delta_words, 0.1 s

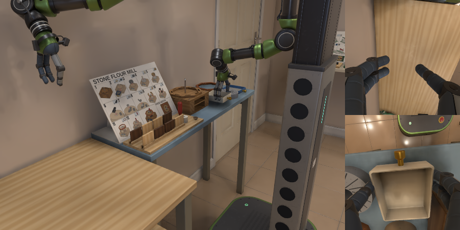R 270 514 1531, 0 100 0, -61 0 -79, 94, tips 0 -56 145, 12 56 146, -12 56 146. L -403 233 909, 0 100 0, 79 0 -61, 46, tips 0 32 146, 12 -31 146, -12 -31 146. Base. Camera 1387, -1 38 92, 100 3 0

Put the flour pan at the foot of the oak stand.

R right 36 up 3 near 55 tipaway 0 close 15t500535497i500471499m500471499 L right 1 near 1 tipaway 0 close 1t500500500i500500500m500500500 B500500500
